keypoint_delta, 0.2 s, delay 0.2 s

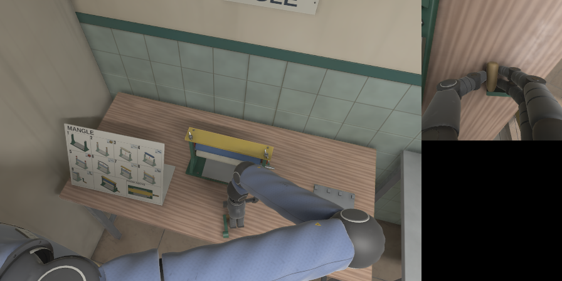R 67 1322 462, -1 100 0, 10 0 -99, 19, tips 0 -21 176, 15 20 178, -15 21 178. Base. Camera 2125, -2 85 53, 100 2 0

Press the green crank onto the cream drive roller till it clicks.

R501434500501501485497501516t500528486i500478491m500477490 B500500500
